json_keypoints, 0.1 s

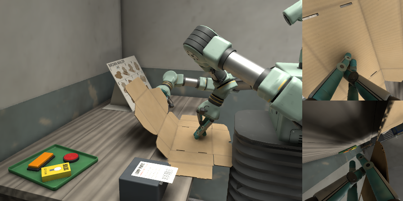R 600 -182 904, 16 89 -43, -50 44 74, 30, tips 0 35 129, 12 13 155, -15 8 155. L 375 -83 848, 42 11 -90, 88 19 43, 24, tips 0 -34 130, 10 -7 155, -13 -5 155. Base. Camera 260 904 1286, 29 -91 -29, -95 -31 0
{"right": {"points": [581.2, -288.7, 955.9, 612.5, -193.1, 885.8, 587.3, -170.7, 923.1], "thumb": [0.0, 34.6, 129.1], "index": [12.4, 12.8, 155.4], "middle": [-15.0, 8.0, 155.2]}, "left": {"points": [324.9, -96.7, 956.0, 394.7, -79.1, 857.4, 355.8, -87.4, 838.3], "thumb": [0.0, -34.1, 129.7], "index": [10.1, -7.1, 154.7], "middle": [-12.9, -5.0, 154.6]}, "base": [0.0, 0.0, 0.000]}

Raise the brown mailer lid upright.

{"right": {"points": [577.6, -285.7, 978.8, 598.9, -190.7, 904.0, 563.4, -171.4, 936.2], "thumb": [0.0, 36.2, 127.5], "index": [12.5, 12.5, 155.4], "middle": [-14.7, 7.5, 155.0]}, "left": {"points": [326.5, -95.0, 945.3, 401.4, -76.1, 849.2, 352.0, -86.5, 825.0], "thumb": [0.0, -33.3, 129.5], "index": [15.1, -23.5, 155.7], "middle": [-14.4, -15.5, 155.6]}, "base": [-0.2, 0.0, 0.000]}
